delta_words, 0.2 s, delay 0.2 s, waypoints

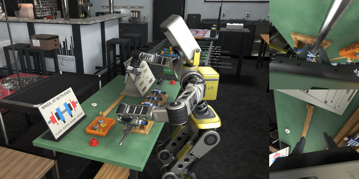R -37 591 1594, -27 96 -5, 93 27 24, 62. L -15 693 1155, 21 77 60, -95 0 33, 33. Base. Camera 740, 0 38 93, 100 0 0

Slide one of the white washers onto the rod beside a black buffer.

R left 162 down 23 near 60 tipaway 32 ccw 18 tipleft 9 L right 1 away 2 tipaway 0 close 10 B500500500
